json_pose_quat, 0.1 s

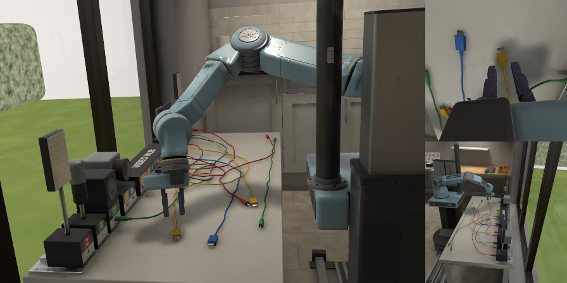R -86 524 61, -38 -10 -92, -26 96 1, 25. Base. Camera -973 291 469, 95 15 -26, 14 -99 -6
{"arm": {"position": [-0.086, 0.524, 0.061], "rotation": [0.197, 0.132, -0.971, 0.022], "gripper": 0.025}, "base": [0.000, 0.000, 0.000]}

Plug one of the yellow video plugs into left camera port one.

{"arm": {"position": [-0.086, 0.523, 0.053], "rotation": [0.196, 0.141, -0.970, 0.024]}}
